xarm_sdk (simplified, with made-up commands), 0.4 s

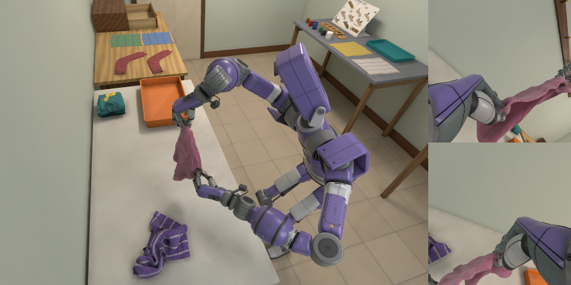R 610 -56 413, 4 -2 -100, 95 -31 4, 0, tips 10 37 125, 21 49 125, 8 53 127, -12 47 122. L 568 27 235, 8 -100 3, -100 -8 -1, 0, tips 13 -41 125, 21 -52 126, 2 -48 126, -13 -46 122. Base. Camera 734 630 1034, -24 -66 -71, -96 29 5
right.set_servo_cartesian([609.8, -55.6, 412.5, 177.8, 0.2, 71.7])
right.set_gripper_position(0)
right.move_thumb(10.4, 36.8, 125.2)
right.move_index(20.9, 49.2, 125.3)
right.move_middle(7.5, 53.0, 126.5)
right.move_ring(-12.1, 47.1, 122.0)
left.set_servo_cartesian([567.7, 27.4, 235.2, -22.7, -88.3, 117.0])
left.set_gripper_position(0)
left.move_thumb(12.7, -41.0, 124.8)
left.move_index(21.3, -51.9, 126.0)
left.move_middle(1.8, -48.4, 126.4)
left.move_ring(-13.0, -46.4, 121.9)
base.move(0.0, 0.0, 0.0)

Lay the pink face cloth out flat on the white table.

right.set_servo_cartesian([610.7, -60.2, 409.1, 176.7, -0.1, 77.9])
right.move_thumb(19.3, 75.5, 106.6)
right.move_index(18.3, 28.5, 114.7)
right.move_middle(5.0, 39.9, 119.8)
right.move_ring(-12.5, 47.7, 121.8)
left.set_servo_cartesian([574.3, 48.8, 246.0, -142.3, -85.1, 225.1])
left.move_thumb(19.2, -76.4, 106.5)
left.move_index(19.1, -30.4, 116.2)
left.move_middle(5.5, -36.4, 119.5)
left.move_ring(-13.0, -47.3, 121.9)
